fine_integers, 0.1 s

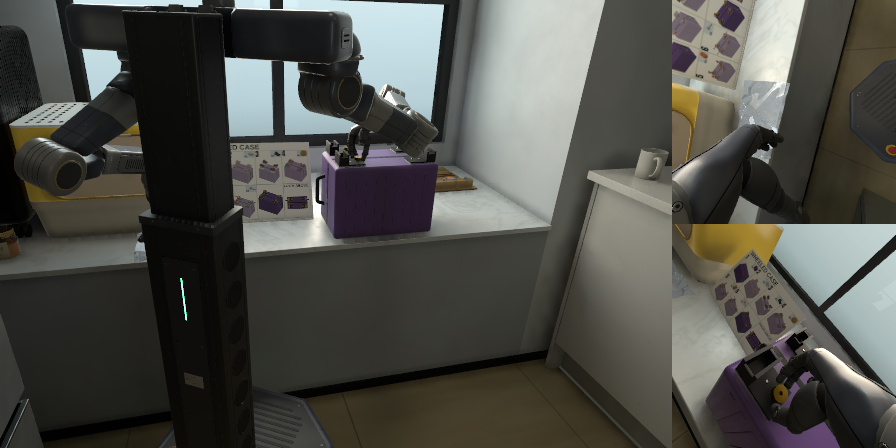R 643 -133 965, 1 1 -100, 57 82 2, 29, tips 15 25 124, 24 69 126, 6 69 126, -10 41 66, -21 39 60. L 128 306 812, -44 26 -86, -90 -4 44, 96, tips 15 12 123, 21 -106 124, 4 -106 125, -13 -107 122, -28 -104 102. Base. Camera -821 -504 1392, 87 26 -41, 30 -95 3
64262,-13295,96523,9283,29980,237,2874,1464,2505,12414,2389,6900,12564,581,6859,12566,-990,4054,6620,-2101,3926,5985,12770,30551,81227,20314,-20772,-7668,9600,1506,1206,12306,2108,-10569,12422,400,-10622,12529,-1252,-10688,12155,-2812,-10438,10221,0,0,0

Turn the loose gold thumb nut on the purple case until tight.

64283,-13254,96445,9546,29906,232,1944,1464,2905,12514,2389,6300,12564,581,6359,12566,-993,4055,6627,-2071,3931,6000,12778,30555,81222,20307,-20766,-7680,9600,1506,1206,12306,2108,-10568,12423,400,-10622,12529,-1252,-10687,12155,-2812,-10438,10221,2,-4,0
